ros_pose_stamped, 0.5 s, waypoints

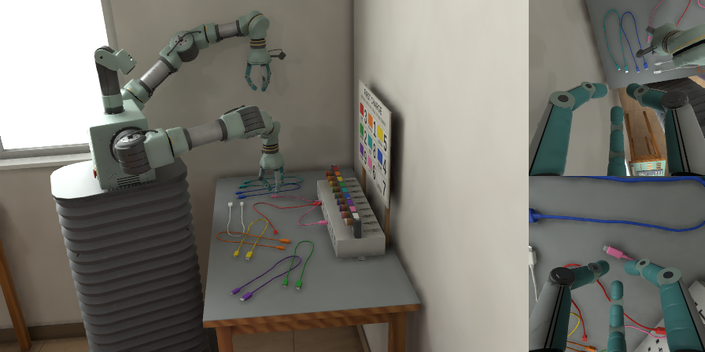R 567 17 49, 3 -2 -100, 84 -55 3, 24, tips 0 -20 147, 17 10 146, -17 10 146. L 600 178 407, 0 0 -100, 0 -100 0, 30, tips 0 23 147, 20 -11 147, -20 -11 147. Camera -118 -1737 902, 32 86 -39, 93 -37 -7
right_pose: {position: {x: 0.5669, y: 0.0173, z: 0.0487}, orientation: {x: 0.880, y: 0.475, z: 0.010, w: 0.014}}
right_gripper: {position: 0.0237}
right_thumb: {thumb_x: 0.0000, thumb_y: -0.0198, thumb_z: 0.1467}
right_index: {index_x: 0.0172, index_y: 0.0097, index_z: 0.1462}
right_middle: {middle_x: -0.0174, middle_y: 0.0100, middle_z: 0.1464}
left_pose: {position: {x: 0.5995, y: 0.1782, z: 0.4067}, orientation: {x: 1.000, y: 0.000, z: -0.001, w: 0.000}}
left_gripper: {position: 0.0296}
left_thumb: {thumb_x: 0.0000, thumb_y: 0.0228, thumb_z: 0.1469}
left_index: {index_x: 0.0196, index_y: -0.0113, index_z: 0.1467}
left_middle: {middle_x: -0.0199, middle_y: -0.0115, middle_z: 0.1466}

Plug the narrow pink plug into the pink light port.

right_pose: {position: {x: 0.5675, y: 0.0306, z: 0.0168}, orientation: {x: 0.863, y: 0.505, z: 0.009, w: 0.013}}
right_gripper: {position: 0.0240}
right_thumb: {thumb_x: 0.0000, thumb_y: -0.0198, thumb_z: 0.1469}
right_index: {index_x: 0.0175, index_y: 0.0099, index_z: 0.1464}
right_middle: {middle_x: -0.0170, middle_y: 0.0104, middle_z: 0.1466}
left_pose: {position: {x: 0.6001, y: 0.1780, z: 0.4063}, orientation: {x: 1.000, y: 0.000, z: -0.001, w: 0.000}}
left_gripper: {position: 0.0305}
left_thumb: {thumb_x: 0.0000, thumb_y: 0.0239, thumb_z: 0.1462}
left_index: {index_x: 0.0202, index_y: -0.0118, index_z: 0.1467}
left_middle: {middle_x: -0.0201, middle_y: -0.0118, middle_z: 0.1467}
